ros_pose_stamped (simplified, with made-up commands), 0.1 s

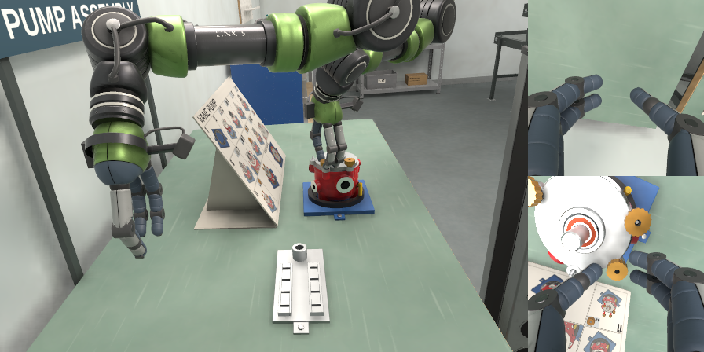R 374 138 978, 1 0 -100, -57 82 0, 29, tips 0 -24 146, 12 22 147, -12 22 147. L 560 586 1053, 0 0 -100, -27 96 0, 30, tips 0 24 145, 12 -23 147, -12 -23 146. Base. Camera 280 959 1319, 26 -87 -41, -97 -24 -9
right_pose: {position: {x: 0.3739, y: 0.1377, z: 0.9779}, orientation: {x: -0.298, y: 0.955, z: 0.000, w: 0.003}}
right_gripper: {position: 0.0291}
right_thumb: {thumb_x: 0.0000, thumb_y: -0.0239, thumb_z: 0.1457}
right_index: {index_x: 0.0115, index_y: 0.0222, index_z: 0.1467}
right_middle: {middle_x: -0.0115, middle_y: 0.0224, middle_z: 0.1466}
left_pose: {position: {x: 0.5596, y: 0.5860, z: 1.0532}, orientation: {x: 0.135, y: -0.991, z: -0.001, w: 0.001}}
left_gripper: {position: 0.0301}
left_thumb: {thumb_x: 0.0000, thumb_y: 0.0243, thumb_z: 0.1452}
left_index: {index_x: 0.0115, index_y: -0.0228, index_z: 0.1466}
left_middle: {middle_x: -0.0115, middle_y: -0.0230, middle_z: 0.1462}
base: {forward: 0.0000, left: 0.0000, turn_left: 0.000}

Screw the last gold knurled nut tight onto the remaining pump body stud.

right_pose: {position: {x: 0.3746, y: 0.1380, z: 0.9771}, orientation: {x: -0.387, y: 0.922, z: 0.000, w: 0.003}}
right_gripper: {position: 0.0280}
right_thumb: {thumb_x: 0.0000, thumb_y: -0.0236, thumb_z: 0.1457}
right_index: {index_x: 0.0115, index_y: 0.0219, index_z: 0.1467}
right_middle: {middle_x: -0.0115, middle_y: 0.0222, middle_z: 0.1465}
left_pose: {position: {x: 0.5599, y: 0.5861, z: 1.0531}, orientation: {x: 0.134, y: -0.991, z: 0.000, w: 0.002}}
left_thumb: {thumb_x: 0.0000, thumb_y: 0.0244, thumb_z: 0.1452}
left_index: {index_x: 0.0115, index_y: -0.0226, index_z: 0.1466}
left_middle: {middle_x: -0.0115, middle_y: -0.0231, middle_z: 0.1461}
base: {forward: -0.0001, left: 0.0000, turn_left: 0.000}
